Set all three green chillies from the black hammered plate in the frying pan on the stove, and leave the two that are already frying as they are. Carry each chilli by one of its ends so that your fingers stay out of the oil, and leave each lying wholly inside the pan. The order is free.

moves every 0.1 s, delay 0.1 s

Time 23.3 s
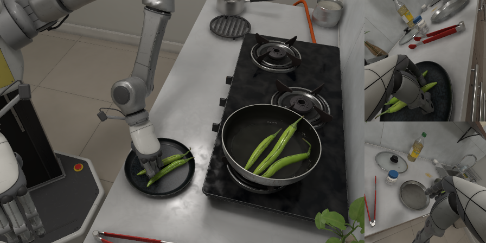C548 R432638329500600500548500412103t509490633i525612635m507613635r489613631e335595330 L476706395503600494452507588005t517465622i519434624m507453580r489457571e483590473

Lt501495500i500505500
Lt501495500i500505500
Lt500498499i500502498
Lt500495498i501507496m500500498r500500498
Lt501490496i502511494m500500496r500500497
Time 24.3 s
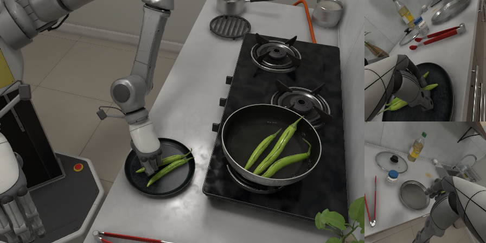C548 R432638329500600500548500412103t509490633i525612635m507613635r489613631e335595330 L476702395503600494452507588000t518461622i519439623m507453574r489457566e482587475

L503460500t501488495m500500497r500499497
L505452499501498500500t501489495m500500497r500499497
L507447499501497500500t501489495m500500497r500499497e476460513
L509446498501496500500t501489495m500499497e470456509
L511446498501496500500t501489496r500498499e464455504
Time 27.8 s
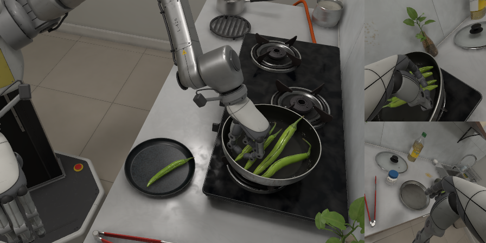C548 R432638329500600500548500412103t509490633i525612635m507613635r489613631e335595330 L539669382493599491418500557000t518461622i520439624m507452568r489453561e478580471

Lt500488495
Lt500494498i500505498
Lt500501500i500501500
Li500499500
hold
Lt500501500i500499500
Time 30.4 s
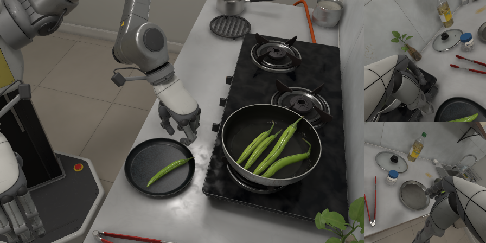C548 R432638329500600500548500412103t509490633i525612635m507613635r489613631e335595330 L494660385501600499426501567012t516469622i518430624m506453580r489456571e474573484

L468549503501502501500e510514475
L473547503e509515473
L478539502500501500500e508514475
L485526501500501500500
L492511501
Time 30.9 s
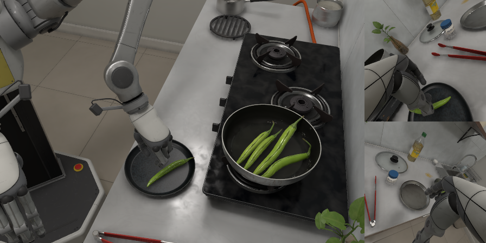C548 R432638329500600500548500412103t509490633i525612635m507613635r489613631e335595330 L481683385501600500428501569012t516469622i518430624m506453580r489456571e478580473

hold
hold
L499499501
L500505501500501500500
L502515502500502500500
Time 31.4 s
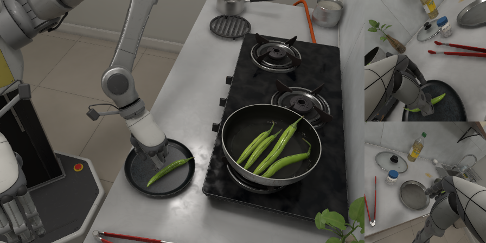C548 R432638329500600500548500412103t509490633i525612635m507613635r489613631e335595330 L480684386501600500428500569012t516469622i518430624m506453580r489456571e479580473

L503525503500503500500
L503530504500503501500
L502529504499503500500
L500524503499502500500e504513487
L499519501e500506483
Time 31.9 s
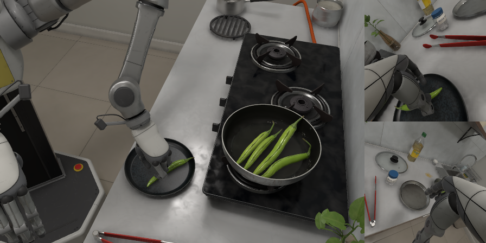C548 R432638329500600500548500412103t509490633i525612635m507613635r489613631e335595330 L482698387500600500432500573012t516469622i518430624m506453580r489456571e482588469

L498515500e497500480
L498512500e497500482
L499509501e497500485
L499506502e498500489
L499502501
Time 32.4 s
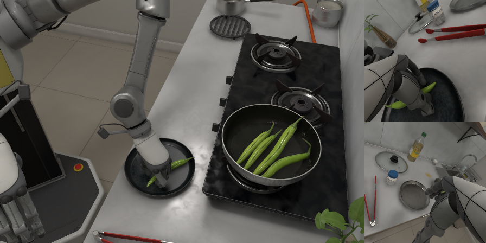C548 R432638329500600500548500412103t509490633i525612635m507613635r489613631e335595330 L482705387500600500432500573012t516469622i518430624m506453580r489456571e481588461

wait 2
Li499500500
hold
Lt500496500i500504500
Lt501495500i501505500
Lt501495500i501505500
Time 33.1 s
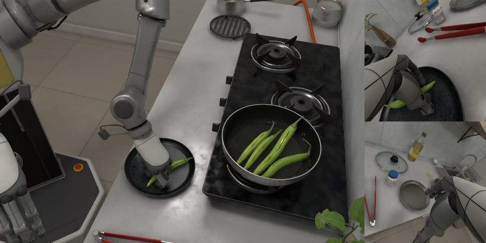C548 R432638329500600500548500412103t509490633i525612635m507613635r489613631e335595330 L482706387500600500432500573007t517466622i518432624m506453580r489456571e481588461

Lt501495500i501505500
Lt501495500i500505500
Lt501495500i500505500
Lt500498499i500503498
Lt500494497i501507496m500500498r500500498
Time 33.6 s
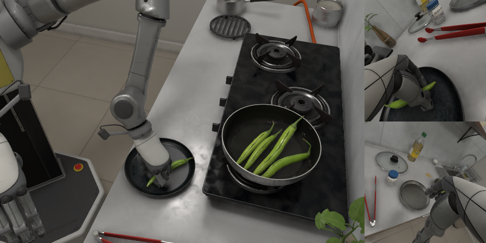C548 R432638329500600500548500412103t509490633i525612635m507613635r489613631e335595330 L482706387500600500432500573001t518462623i519436624m507453580r489456571e481588461

Lt501489496i502511494m500500496r500500497
Lt501489496r500500497
L499495500t501489496i502510495m500500497r500500497
L499489500t501489496i502511495m500500497r500500497
L499479500t501489496m500500497r500499497
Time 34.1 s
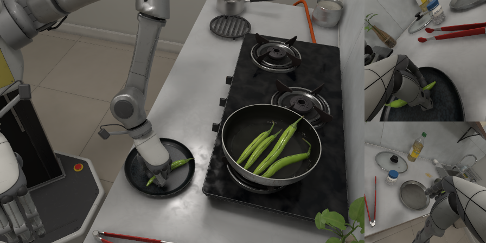C548 R432638329500600500548500412103t509490633i525612635m507613635r489613631e335595330 L482704387500600500432500573000t518461622i519438623m507453574r489456566e480587462

L501468500501500500500t501489496m500500497r500499497
L503458501501499501500t501489496m500500497r500499497
L505451500501498502500t501489496m500500497r500499497e487472522
L507447500502498502500t501489496i502510495m500500497r500499497e489478528
L508445500503498502500t501489496m500499498r500499498e491483530
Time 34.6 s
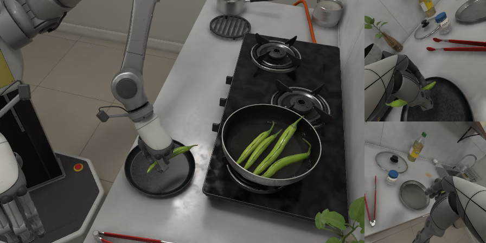C548 R432638329500600500548500412103t509490633i525612635m507613635r489613631e335595330 L484683387497600501430498572000t518461622i519438623m507453569r489454561e475575473

L509445501503499502500t501489496m500499498e493488527
L513446500503499502500t501489496m500499499e494491524
L520450500503498503500t501489495e495494516
L529456501504497504500t501489495e493492506
L538463501505496506500t501489496e493490493
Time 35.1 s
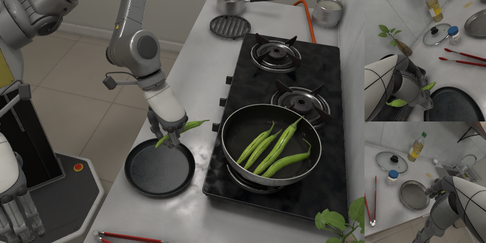C548 R432638330500600500548500412103t509490633i525612635m507613635r489613631e335595330 L493658387491599505428490569000t518461622i519438623m507452568r489454560e473571486

L546471500507494508500t501489496e494491480
L550480500508493509500t501489496e502501472
L553488500508494509500t501489496e508511467
L554495502507494509500t501489496e509514462
L553499502507494508500t501489496e508516455
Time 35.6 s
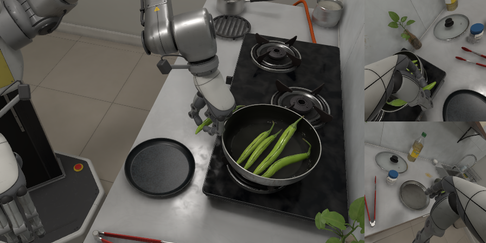C548 R432638329500600500548500412103t509490633i525612635m507613635r489613631e335595330 L519650388473595515425470559000t518461622i519438623m507452568r489454560e474573474

L547501501506495506500t501489496e506519454
L538502501505496505500t501489496
L524501501503497503500t501489496
L510499501t500489496
Lt500489496
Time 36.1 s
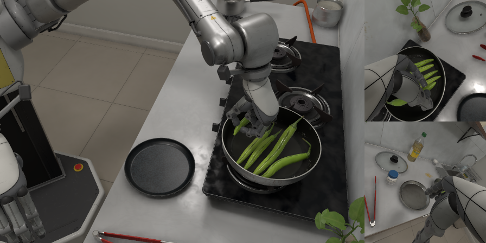C548 R432638329500600500548500412103t509490633i525612635m507613635r489613631e335595330 L536651388463591520425459552000t518461622i519438623m507452568r489454560e476581459

Lt500489496
Lt500489496
Lt500489496
Lt500489496
L498499501t500489496
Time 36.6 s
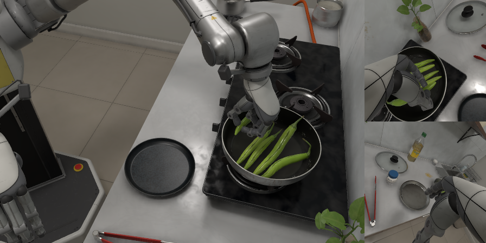C548 R432638329500600500548500412103t509490633i525612635m507613635r489613631e335595330 L536651388464591520425459552000t518461622i519438623m507452568r489454560e476580459

Lt500489496
Lt500488496
Lt500488496
Lt500489495
L498501501t500489495
L498511504500502500500t500489495
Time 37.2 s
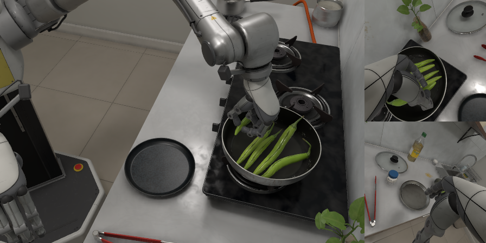C548 R432638329500600500548500412103t509490633i525612635m507613635r489613631e335595330 L536651389464591520425459552000t518460622i519438623m507452568r489454560e476580459

L499522507500504500500t500489496
L499527506t500489496
L499526503t500489496
L498521501500500499500t500489496
L498516501t500489495
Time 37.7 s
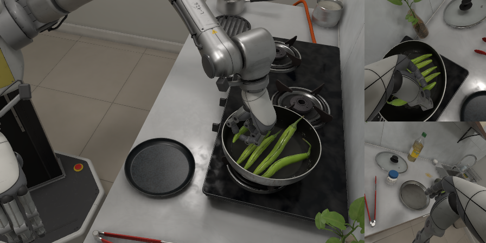C548 R432638330500600500548500412103t509490633i525612635m507613635r489613631e335595330 L536663390465591521427459554000t518460622i519438623m507452568r489454560e478584459

L497510501t500489495
L498507501t500489496i502510496
Lt500489496
Lt500489496
L498498500t500489495i501510495
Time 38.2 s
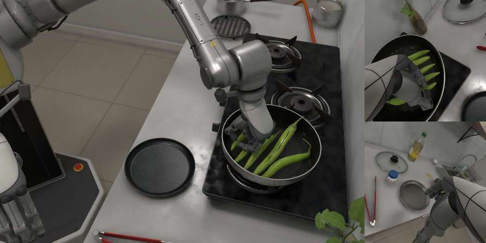C548 R432638329500600500548500412103t509490633i525612635m507613635r489613631e335595330 L536667390465591521427459554000t518460622i520438624m507452568r489454560e479585459

Lt500489495
Lt500489495
Lt500488495
Lt500488495
L498498501t500488495
